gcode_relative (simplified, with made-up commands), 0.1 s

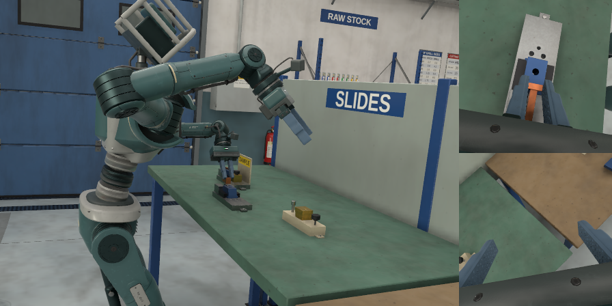R 304 -535 350, 58 -35 -73, -55 -84 -3, 110. L 419 181 95, 0 -58 -82, -100 0 0, 19. Base. Camera -231 -1392 451, 38 91 -15, 93 -37 7

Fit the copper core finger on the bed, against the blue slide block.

T2 G91 G1 X0.9 Y-1.3 Z-3.5 A0.0 B0.0 C0.0 S0.0
